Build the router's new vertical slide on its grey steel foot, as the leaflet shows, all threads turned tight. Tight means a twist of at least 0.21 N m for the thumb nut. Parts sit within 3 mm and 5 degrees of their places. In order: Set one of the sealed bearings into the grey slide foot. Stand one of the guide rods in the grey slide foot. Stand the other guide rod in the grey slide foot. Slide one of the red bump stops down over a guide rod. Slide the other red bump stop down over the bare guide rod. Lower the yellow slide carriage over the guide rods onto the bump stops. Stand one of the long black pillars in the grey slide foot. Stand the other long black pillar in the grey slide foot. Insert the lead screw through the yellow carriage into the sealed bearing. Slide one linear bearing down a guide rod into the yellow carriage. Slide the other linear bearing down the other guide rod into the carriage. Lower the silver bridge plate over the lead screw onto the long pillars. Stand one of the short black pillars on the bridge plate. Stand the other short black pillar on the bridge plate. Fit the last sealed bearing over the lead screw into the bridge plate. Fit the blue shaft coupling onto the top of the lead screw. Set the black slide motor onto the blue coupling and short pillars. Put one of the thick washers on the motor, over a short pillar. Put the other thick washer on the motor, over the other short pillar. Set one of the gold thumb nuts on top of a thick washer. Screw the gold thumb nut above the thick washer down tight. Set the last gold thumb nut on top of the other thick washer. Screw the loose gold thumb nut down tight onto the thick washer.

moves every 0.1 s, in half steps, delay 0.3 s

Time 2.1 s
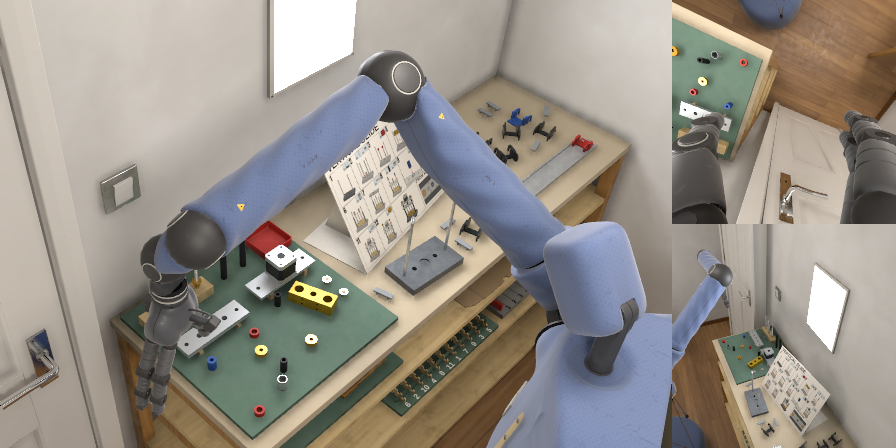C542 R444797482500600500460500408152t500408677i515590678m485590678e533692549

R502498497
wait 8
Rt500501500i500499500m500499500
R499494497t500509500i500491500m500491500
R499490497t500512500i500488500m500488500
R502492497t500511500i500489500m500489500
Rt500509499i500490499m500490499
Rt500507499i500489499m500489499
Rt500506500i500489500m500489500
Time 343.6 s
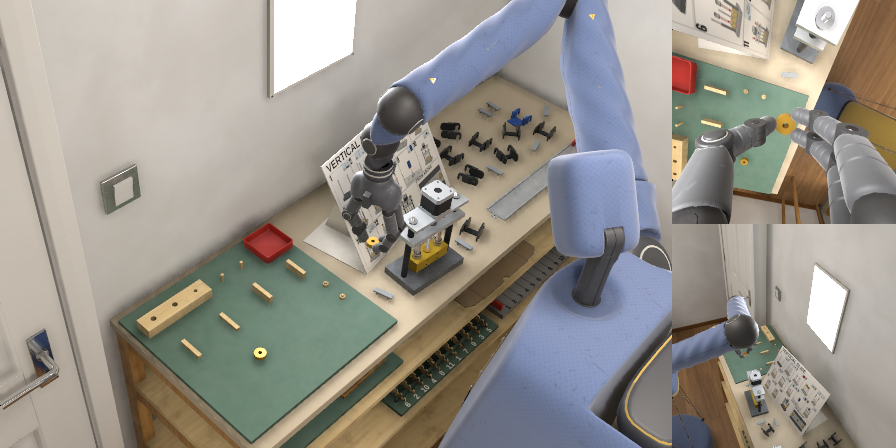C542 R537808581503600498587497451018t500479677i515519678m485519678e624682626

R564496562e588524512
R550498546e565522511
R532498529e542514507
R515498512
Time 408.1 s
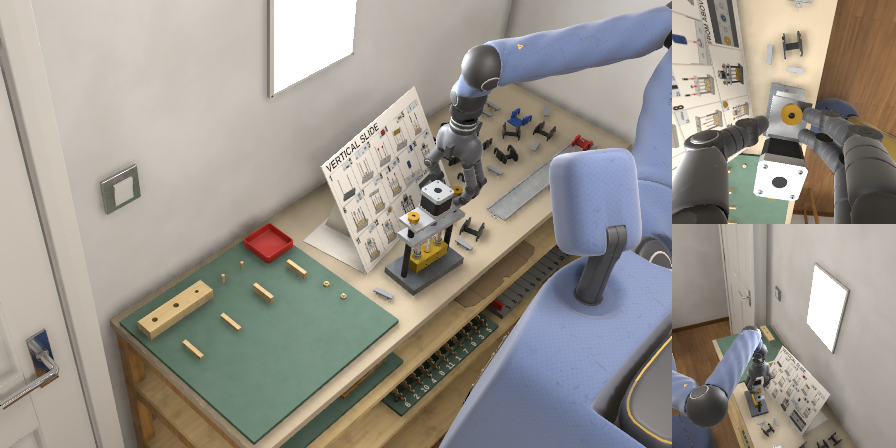C542 R583811623500600500576500435041t500468676i515532678m485530678e687701631

R509500521i500501500
R514498516t500503500
R519498513t500504499
R522498510t500506499
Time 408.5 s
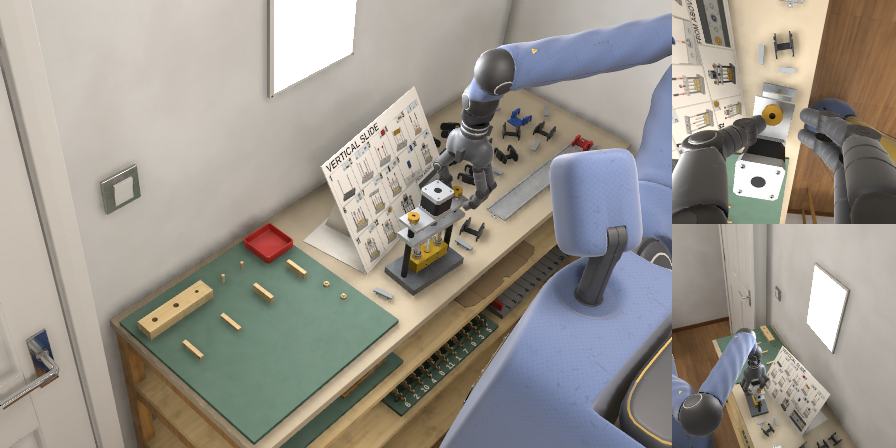C542 R587811622500600500576500435043t500465677i515530677m485530678e693704630

R525498508t500508499
R504496516
R467496531t500510498e466482506
R446496525e446468509
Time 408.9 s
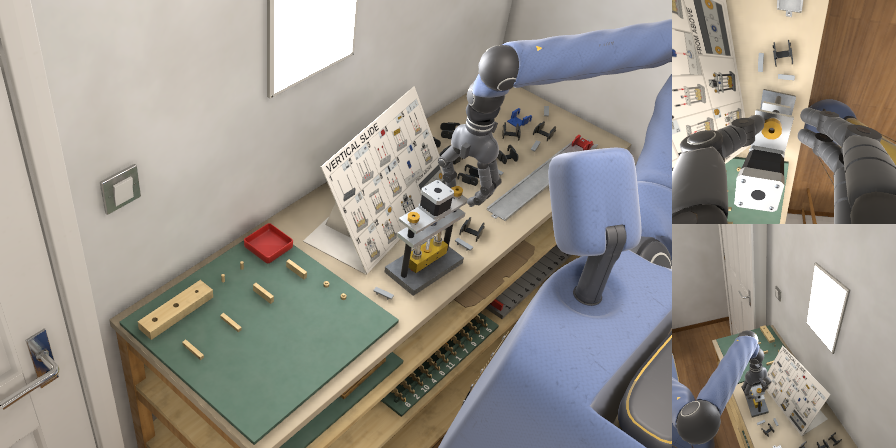C542 R591811625500600500576500435045t500463677i515531678m485530678e698707630

R452498500t500499500
R471498478t500496501
R479498470m500494499
R496496460i500497500
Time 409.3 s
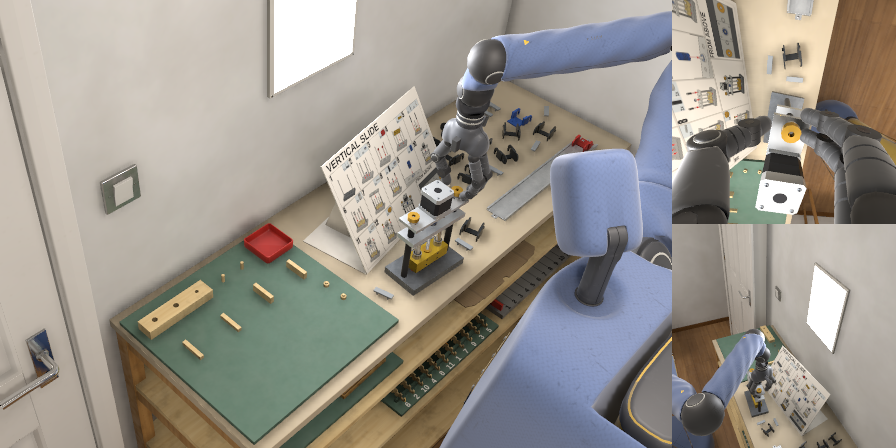C542 R585811630501600500576499435038t500472676i515531678m485535679e692704630

R526498447m500499500e534514494
R540498457i500496499
R530496489i500499500
R513498514
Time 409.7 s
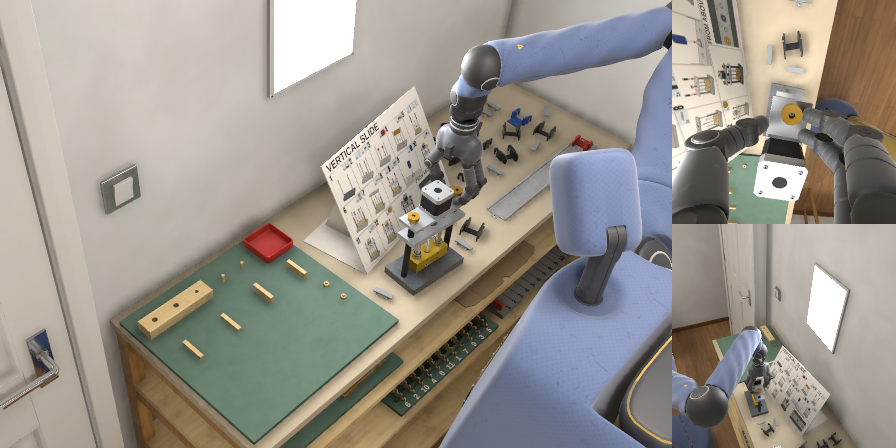C542 R583811623500600500576500435040t500468677i515532678m485530678e687701631

R509500521
R514498518t500504499
R519498513
R522498510t500506499
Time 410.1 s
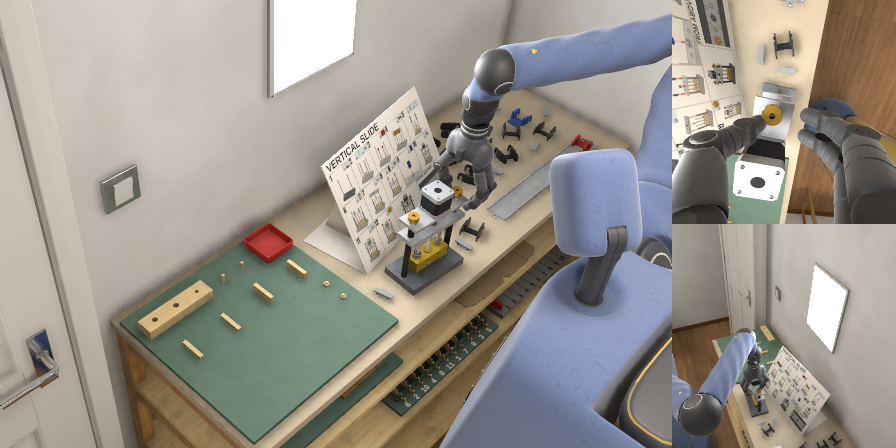C542 R587811622500600500576500435043t500465677i515531678m485530678e694704630

R523496506t500507498
R504496516t500509498e504504499
R467496531e467480506
R448496526t500506499
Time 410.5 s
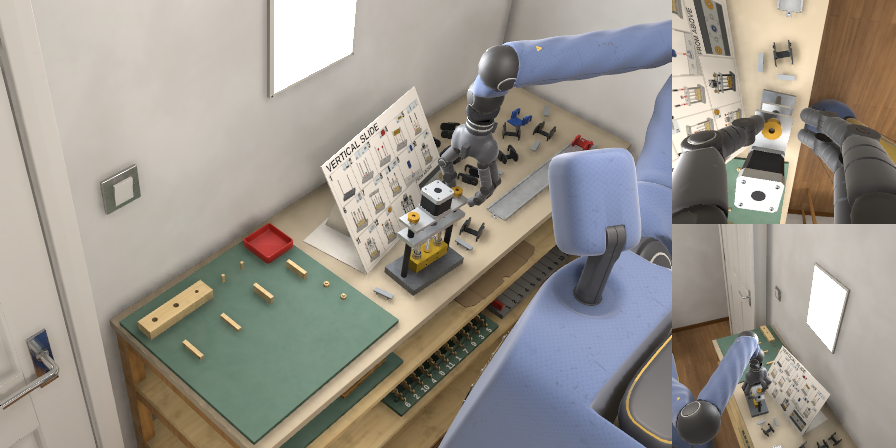C542 R591811625500600500576500435045t500463678i515531678m485530678e698708630

R452498500t500499500
R468498479t500497501
R477496469m500495499
R496496458m500496499
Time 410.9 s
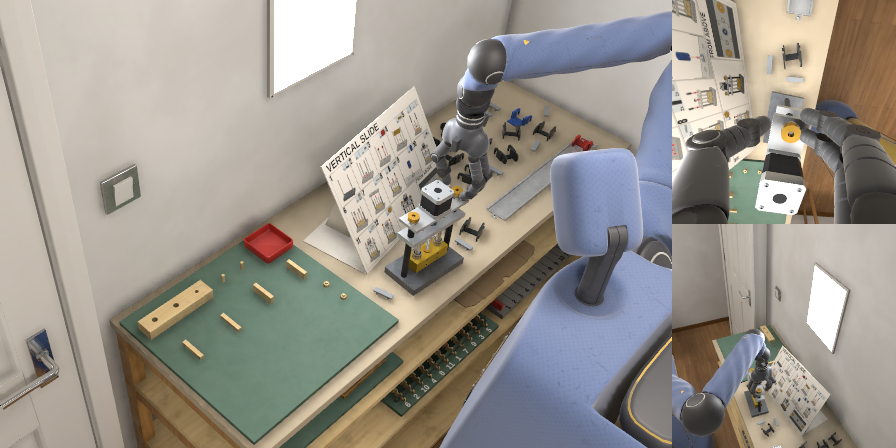C542 R585811630501600500576499435038t500472676i515531678m485535679e692704631

R529498445t500499500i500494499m500499500e535514493
R540498459i500496499
R528496489i500499499
R513498514
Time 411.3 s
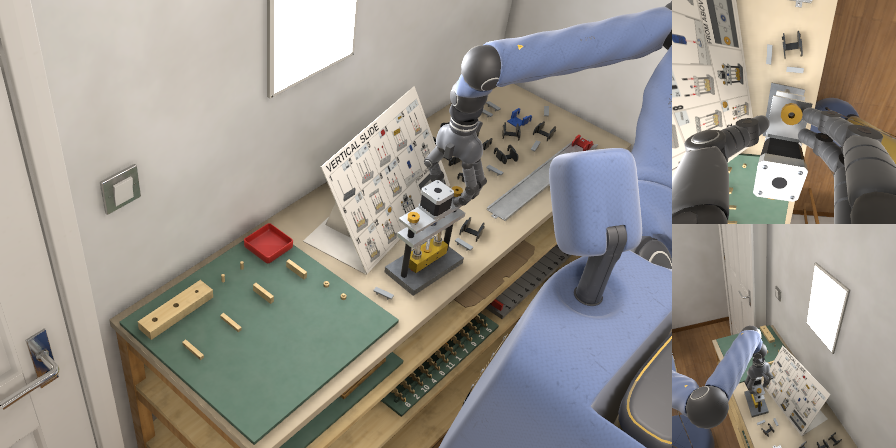C542 R583811623501600500576500435040t500469677i515532679m485530678e687702631

R511500521i500501500
R514500518
R519498513t500504500
R522496510t500506499
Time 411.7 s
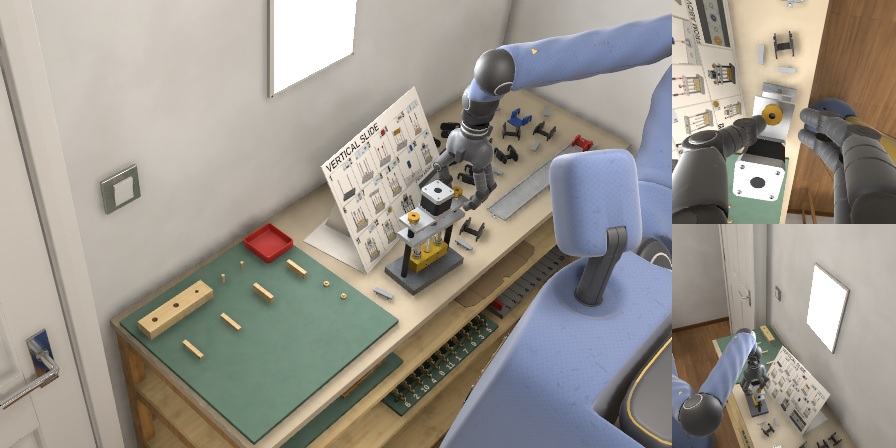C542 R587811622500600500576500435043t500465677i515530678m485531678e694705630

R523496506
R504498516t500509498e504504499
R467496531t500509498e466480506
R446496525t500506499e448472511
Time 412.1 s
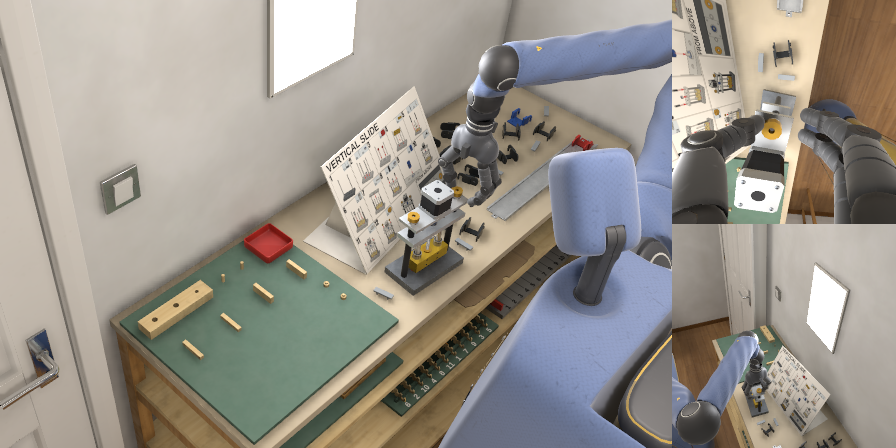C542 R591811625500600500576500435045t500463678i515530678m485531678e698708630

R452498500t500499500
R471498478t500497500
R479496470t500496501m500494499
R494496474500494502500
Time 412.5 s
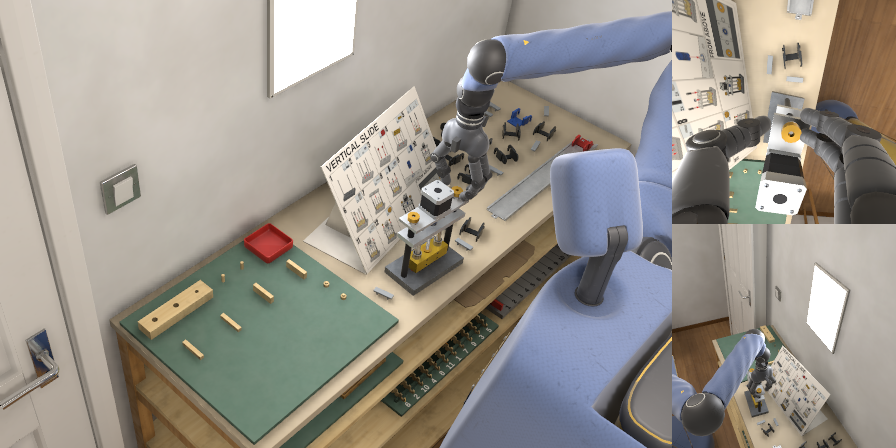C542 R585811630501600500576499435039t500472676i515531678m485535679e692704631

R520498487500482500500i500495500m500499500
R530498497500474498500i500494499
R516498500499472498500i500498500e513506497
R502496499499470498500e499494498
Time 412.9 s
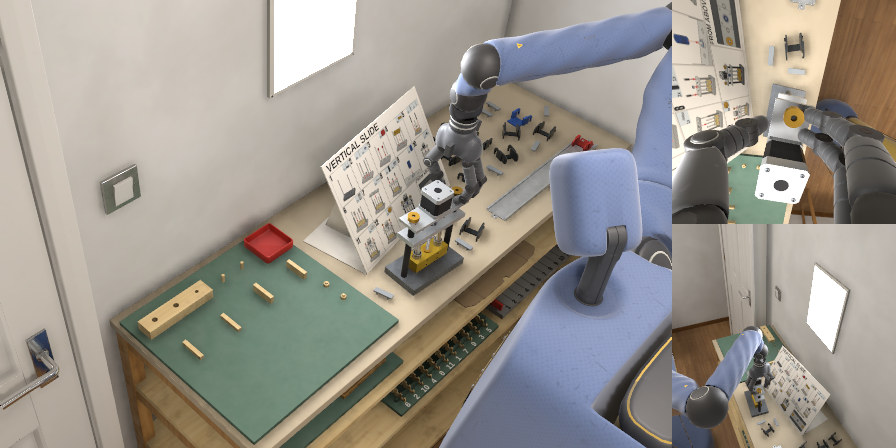C542 R583811626501600500578499438042t500468677i515533678m485530678e687702631

R497496497499470498500
R497496497499472498500
R499498498499472498500
R499498496501478498500
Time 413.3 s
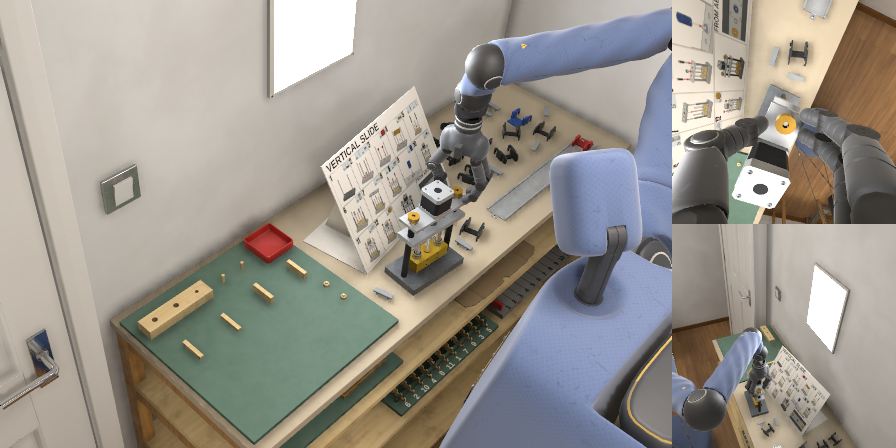C542 R586811626502600499590498456040t500468677i515530678m485530678e690702631

R501496496501488498500
hold
hold
R499498498
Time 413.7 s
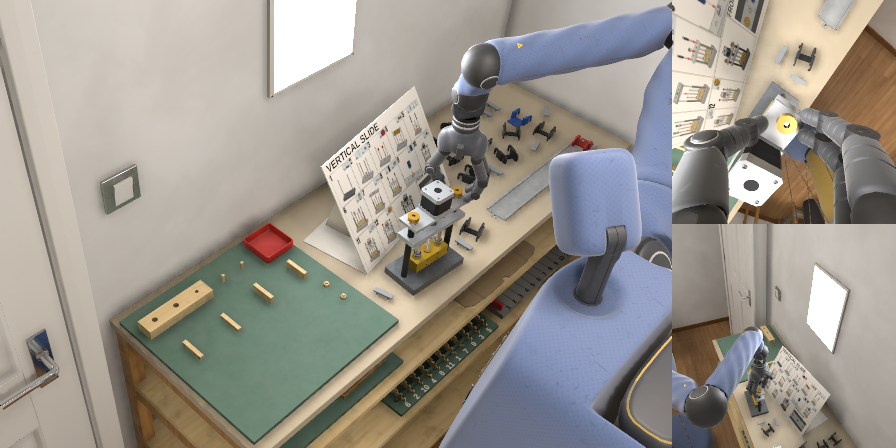C542 R585811626504600499596496473040t500468677i515530678m485530678e688701631

hold
hold
R497498497
hold
hold
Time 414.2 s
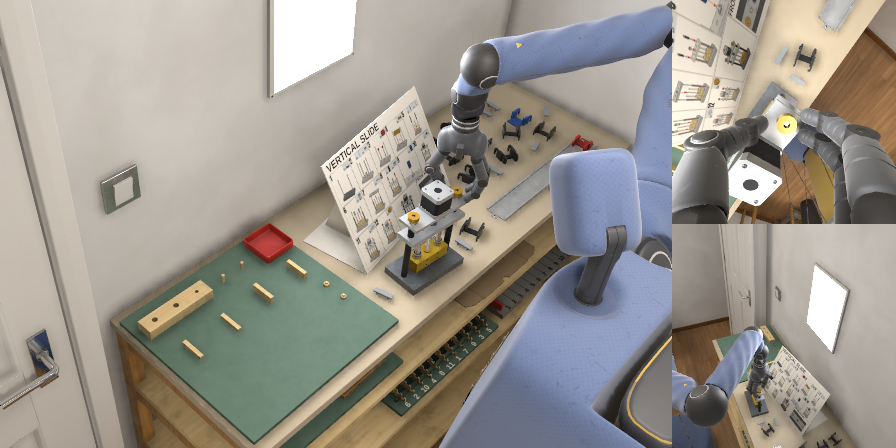C542 R585811626504600499596496474040t500468677i515530678m485530678e687701631

hold
Rt500505500i500495500m500494500
hold
Rt500505500i500495500m500494500
Rt500505500i500495500m500494500
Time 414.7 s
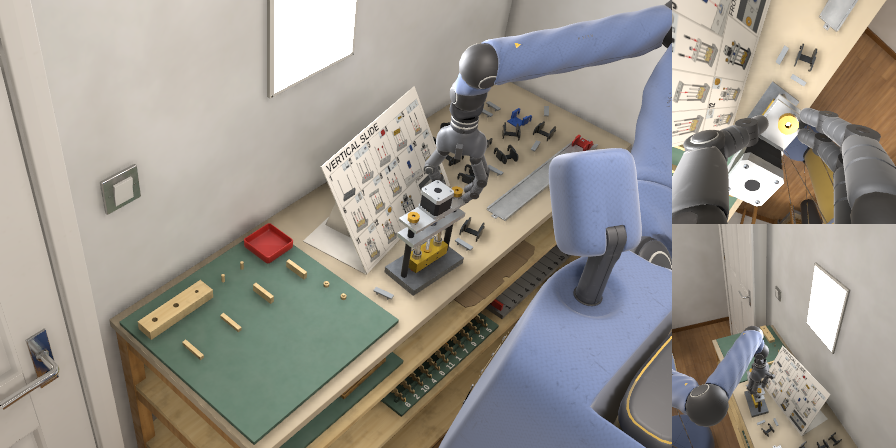C542 R585811626504600499596496473040t500468677i515530678m485530678e687701631

Rt500505500i500495500m500494500
Rt500505500i500495500m500494500
Rt500505500i500498500m500494500
Rt500505500i500500499m500499500
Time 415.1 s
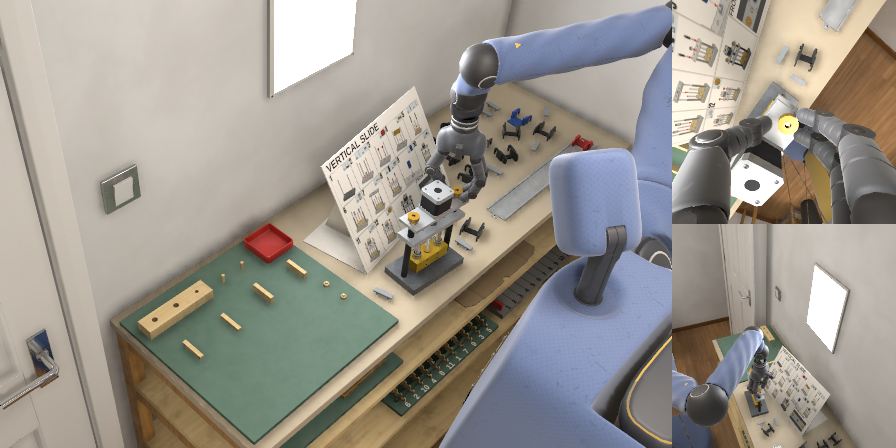C542 R585811626504600499596496473029t500473677i515525678m485524678e687701631

Rt500505500m500500499
Rt500505500
Rt500504498i500496499m500494498
Rt500514494i500487496m500485495
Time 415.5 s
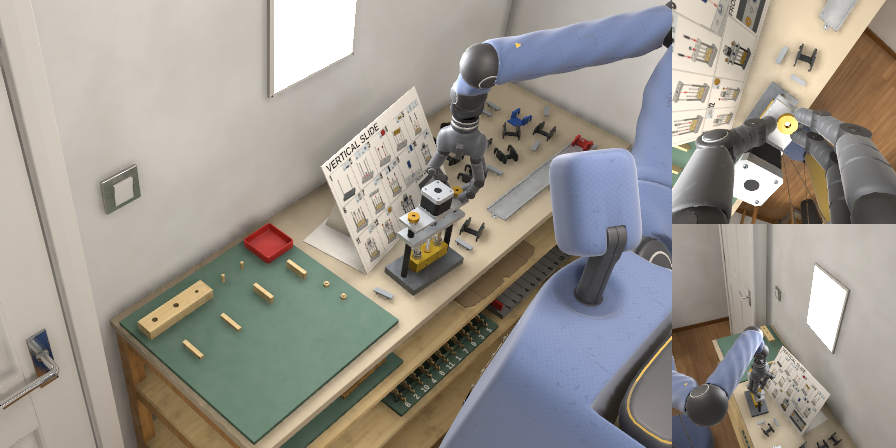C542 R585811626504600499596496473019t500480677i515522678m485520679e687701631

Rt500523488i500479492m500477491
Rt500526486i500478491m500476490
Rt500524488i500480493m500478492
Rt500518492i500485495m500483494
Ri500486495
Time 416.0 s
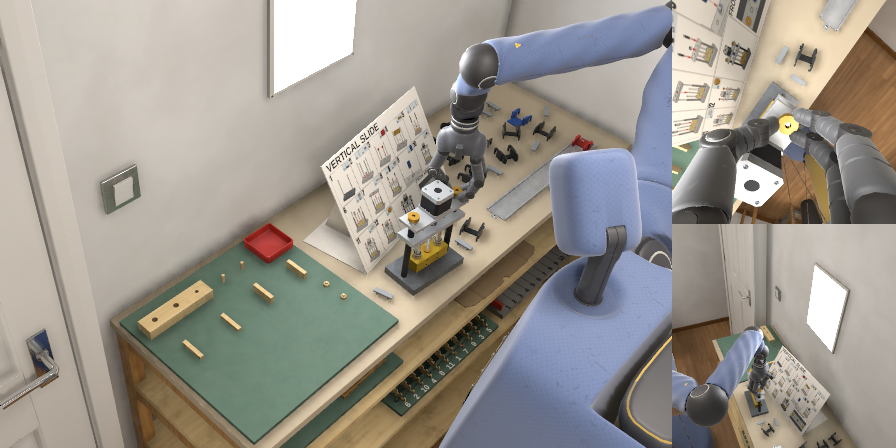C542 R585812626504600499596496473013t500484676i515520677m485518678e687701631

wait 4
R501494496
hold
hold
R501494496500516500500
R501494498500530500500e510506501
R501496498500536500500t500520490i500485494m500483493
R501494496500536500500t500519491i500485495
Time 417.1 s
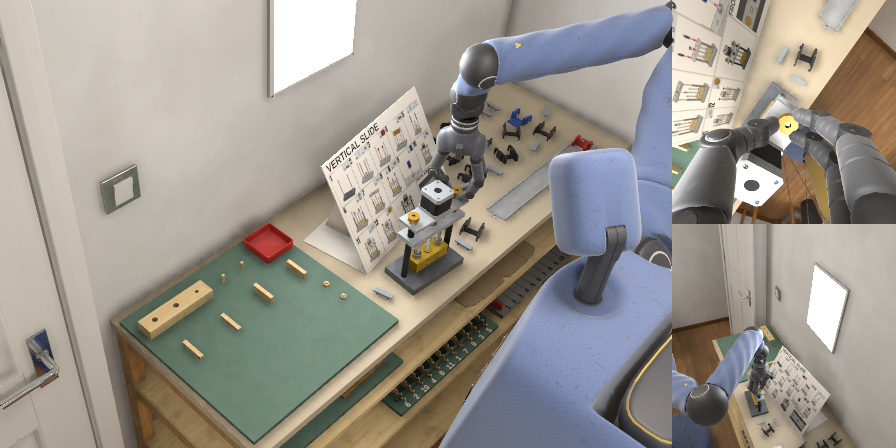C542 R585811626504600499596496472014t500483676i515520677m485518678e687701631

R501494496500536500500i500486495m500484494
R501494496502536501500t500521490i500484494m500482493e510508501
R501494496502536501500t500524488i500482493m500480492
R501494496500536500500t500526486i500480492m500478490
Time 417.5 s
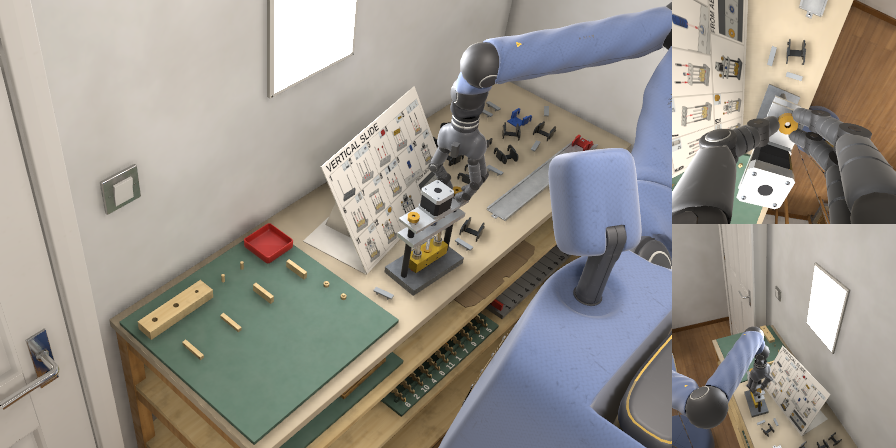C542 R585811627504600498585496448013t500483676i515520677m485518678e688702631

R501494496500536500500
R501494496500536500500e508508500
R501494496500536500500
R502494494500538500500
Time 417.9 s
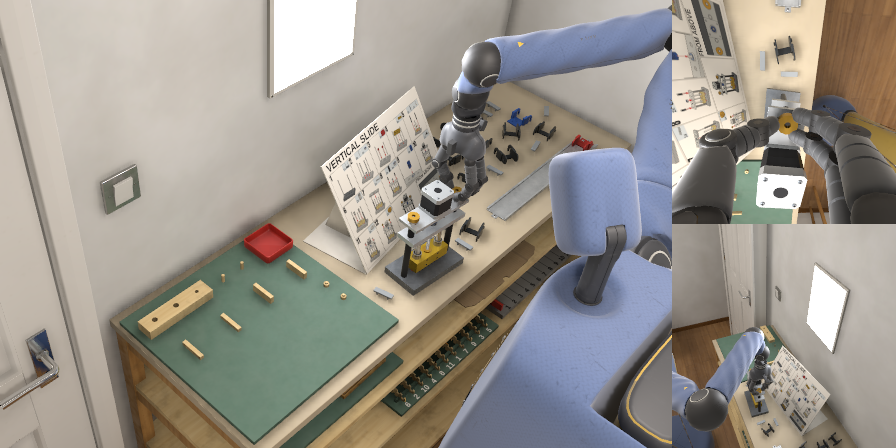C542 R585811627503600497569496427013t500483676i515520677m485517678e689703631

R502494494500538500500
R502494494500534500500e510508501
R500494494500522500500
hold
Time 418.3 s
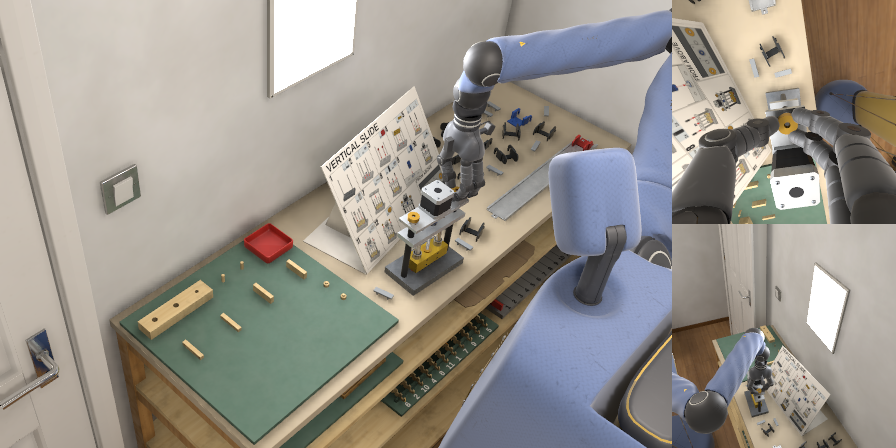C542 R586811627502600497547496412013t500483676i515519677m485517678e690704631

hold
R499496496
hold
hold
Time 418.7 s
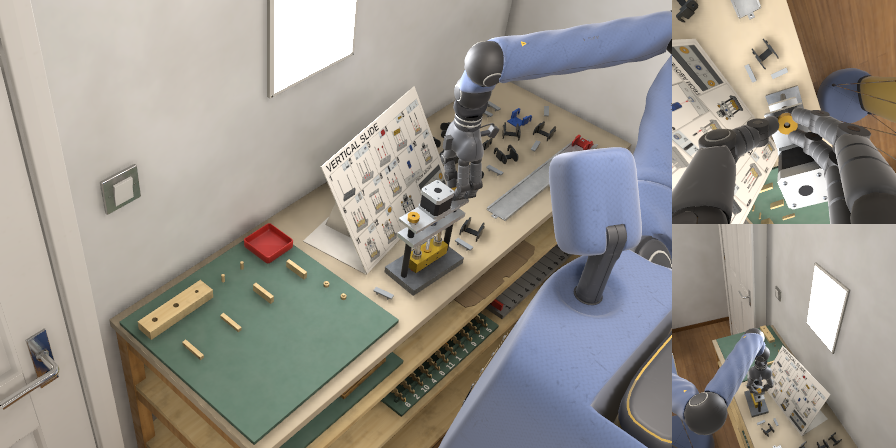C542 R586812627502600497535496406013t500483676i515519677m485517678e691705631

hold
R501498496
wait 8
Rt500515493i500489496m500488496
Rt500501500i500499500m500499500
Rt500499500i500501500m500501500
R501498498t500498500i500503500m500503500
Rt500497500i500504500m500504500
Rt500494500i500506500m500507500
Rt500493500i500507500m500507500
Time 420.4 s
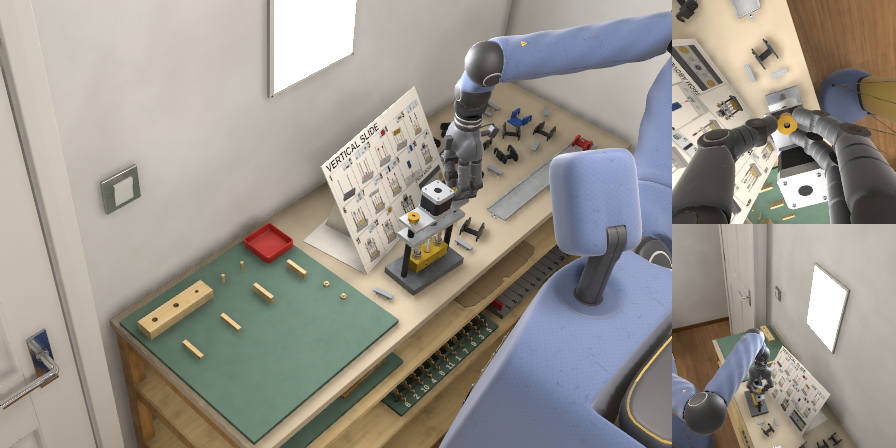C542 R586811627502600496535496406017t500480676i515521678m485518678e691705632

Ri500504500m500505500
Ri500500501m500502500
hold
hold
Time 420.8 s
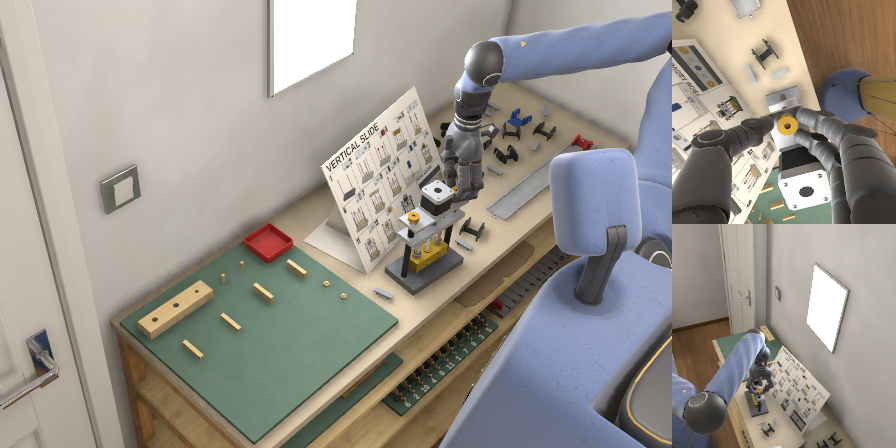C542 R586812627502600496535496406030t500474676i515527678m485525678e691705632

Ri500499500
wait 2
R500494494500492500500
R498494493500482500500
R498494493500472500500
R499496496500466500500
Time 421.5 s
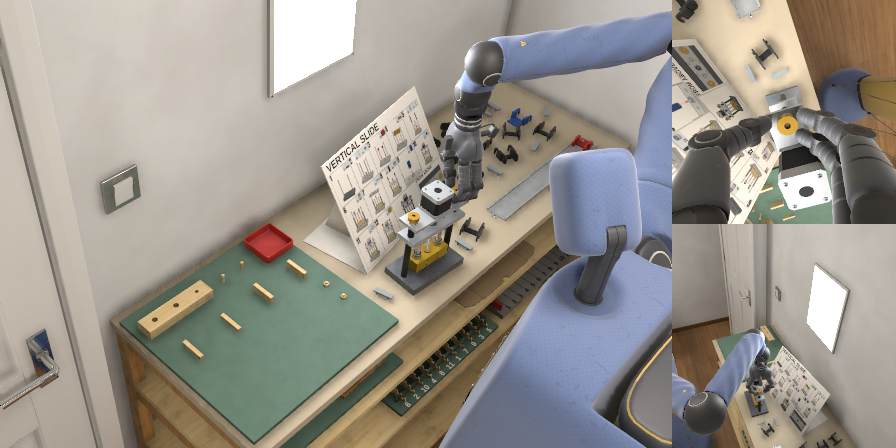C542 R586812627502600496535496407031t500473676i515526678m485526678e691705632

R499496496502464501500e501498498
R499498496502464501500
R499496496500464500500
R499498496500464500500
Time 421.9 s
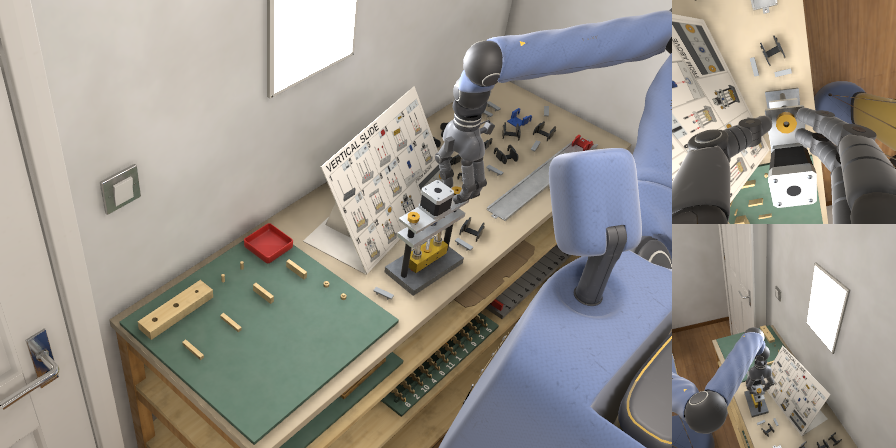C542 R585811627502600497555496416031t500473676i515526678m485526678e690704632

R499498496500462500500e500498500
R499498496500462500500
R499496496500464500500
R499496496500464500500
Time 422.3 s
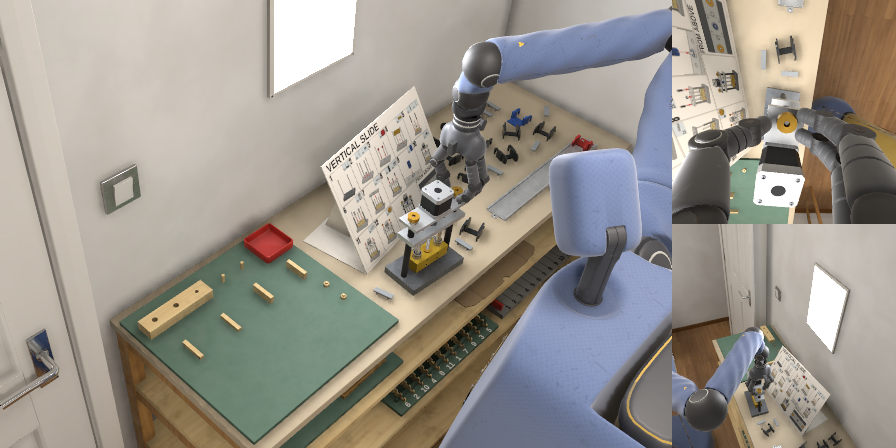C542 R585811626503600498576496435031t500473676i515526678m485526678e689703631

R501496496500464500500
R501498496500468500500e501496498
R499498496500476500500
R499496496502486501500
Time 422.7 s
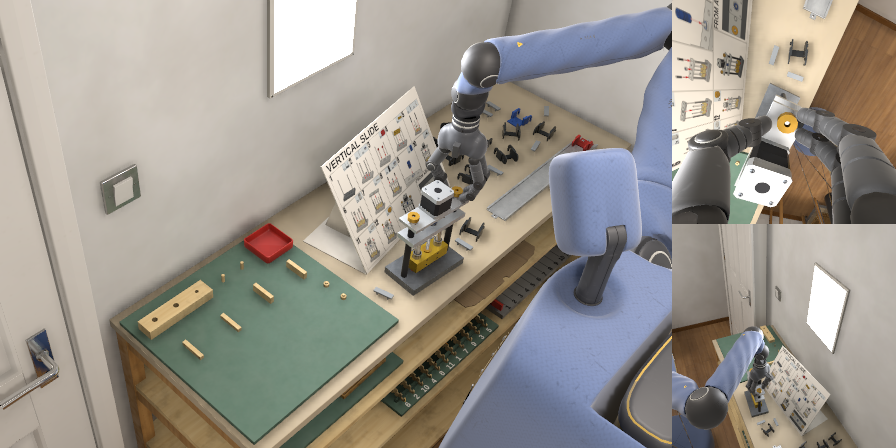C542 R585811626504600498591496458031t500473676i515526678m485526678e688702631

R499498496502492501500
R501498498500498500500
hold
hold
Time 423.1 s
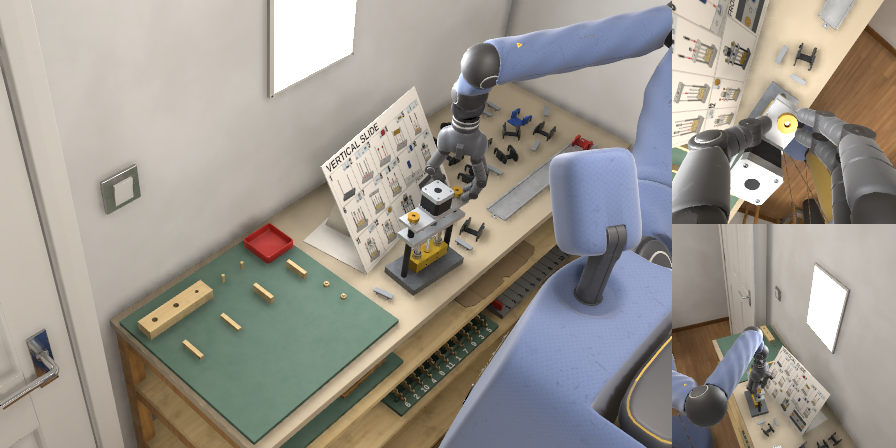C542 R585811626504600499596496473031t500473676i515526678m485526678e688701631

R499496496t500504500i500495500m500496500
Ri500494500m500495500
Rt500504500m500495500
Rt500504501i500494500m500495500
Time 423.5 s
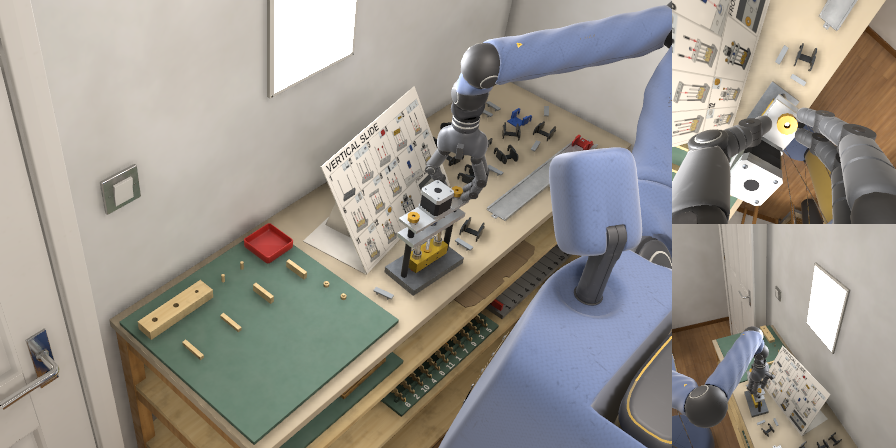C542 R585811626504600499596496473031t500473676i515526678m485526678e688701631

Rt500504500i500499499m500495500
Rt500505500i500500499m500495500
Rt500505500m500498500
Rt500501499i500498499
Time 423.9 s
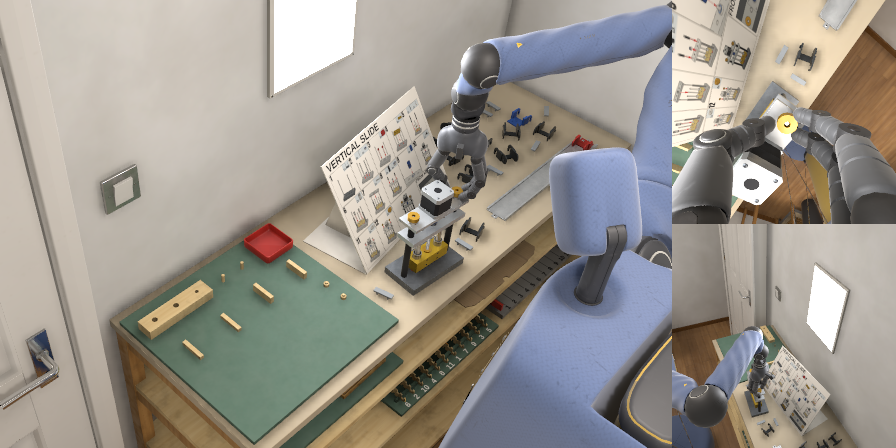C542 R585811626504600499596496473021t500478677i515521679m485520678e688701631

Rt500510496i500489497m500491497
Rt500520491i500481494m500482493
Rt500527487i500476491m500477490
Rt500521490i500481493m500482492
Ri500483493m500484493
Rt500523489i500480492m500482492
Rt500525487i500478491m500479491
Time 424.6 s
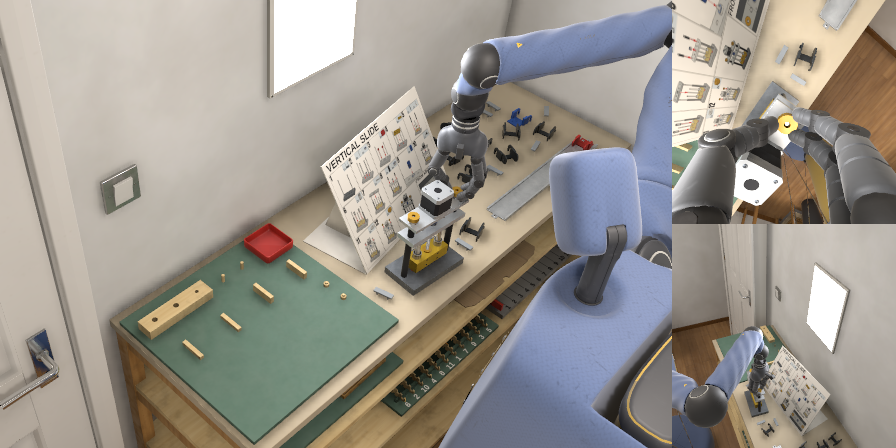C542 R585811626504600499596496473013t500482676i515519678m485517678e688701631

R499496498500502500500
R499496498500514500500
R501496498500528500500
R501496498500534500500
R501496498500536500500
R501496498502536501500e508508500
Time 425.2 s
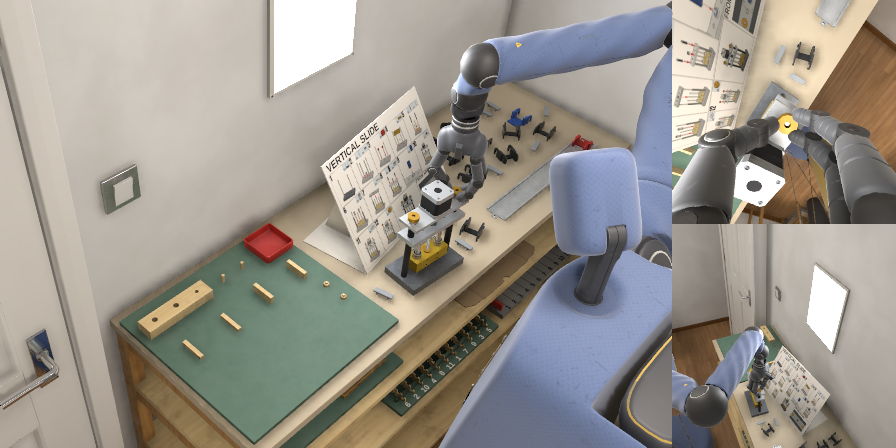C542 R585811626504600498594496466013t500483676i515519678m485517678e687701631

R501496496502536501500
R501496496500536500500
R501496496500536500500
R499496496500528500500
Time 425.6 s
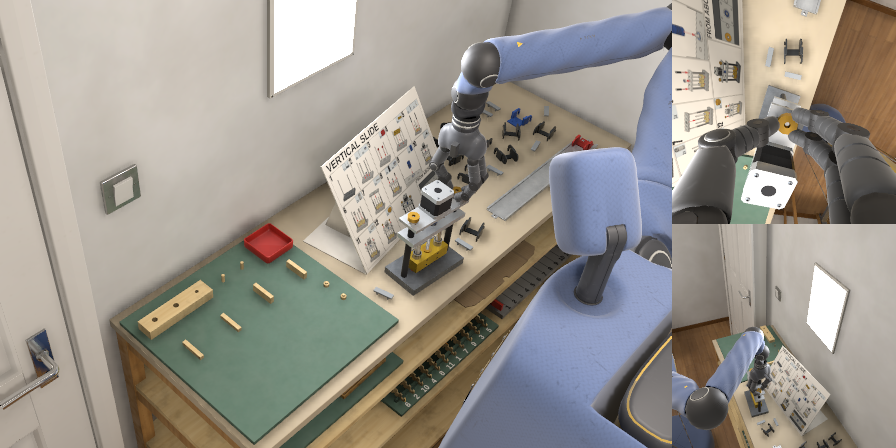C542 R585811627503600498582496443013t500483676i515519678m485517678e688702631

R499496496500518500500
R499496496500514500500e506504500
R499496496500514500500
R499496496500514500500
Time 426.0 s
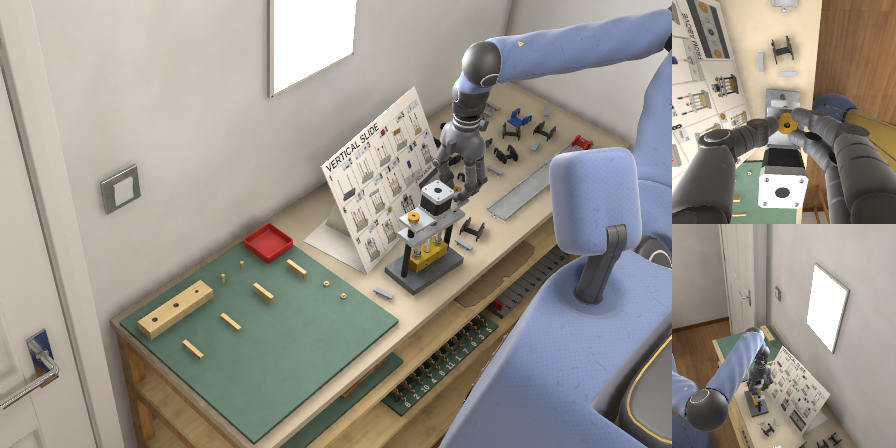C542 R585811627503600497568496426013t500483676i515519678m485517678e689703632

R499496496500512500500
R499496496500514500500
R499496496500514500500
R499496496499514502500
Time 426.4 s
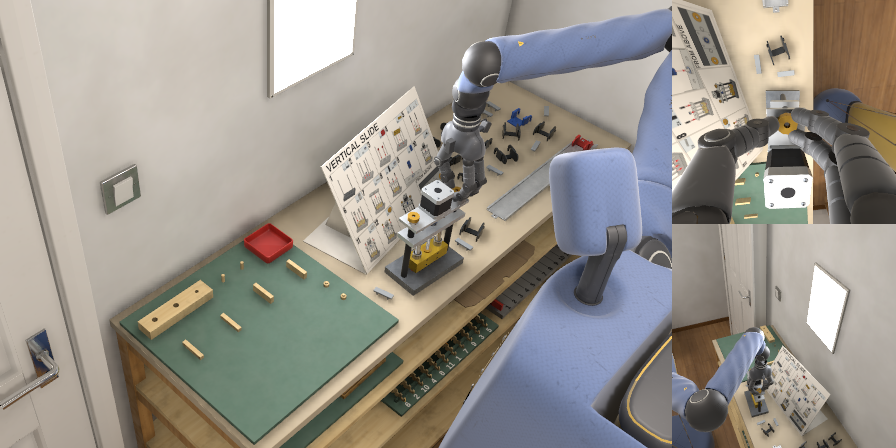C542 R585811627503600497561496421013t500483676i515518678m485517678e689703631

R501496496500500500500
hold
hold
hold
